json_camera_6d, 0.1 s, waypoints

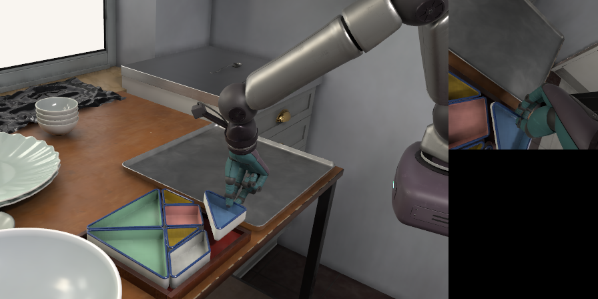R 17 109 1018, -27 95 14, 51 2 86, 0, tips 15 38 124, 23 53 126, 6 53 124, -10 43 56, -22 42 50. Base. Camera 1435, 8 -90 -42
{"arm": {"position": [0.017, 0.109, 1.018], "rotation": [-0.818, -0.300, 0.491, 0.509, 0.020, 0.860], "gripper": 0.000, "thumb": [0.015, 0.038, 0.124], "index": [0.023, 0.053, 0.126], "middle": [0.006, 0.053, 0.124], "ring": [-0.010, 0.043, 0.056], "little": [-0.022, 0.042, 0.050]}, "base": [0.000, 0.000, 0.000]}

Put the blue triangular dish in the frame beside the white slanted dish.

{"arm": {"position": [0.017, 0.121, 1.024], "rotation": [-0.806, -0.263, 0.530, 0.544, 0.025, 0.839], "gripper": 0.000, "thumb": [0.017, 0.052, 0.119], "index": [0.022, 0.046, 0.123], "middle": [0.006, 0.049, 0.122], "ring": [-0.010, 0.043, 0.056], "little": [-0.021, 0.041, 0.051]}, "base": [0.000, 0.000, 0.000]}
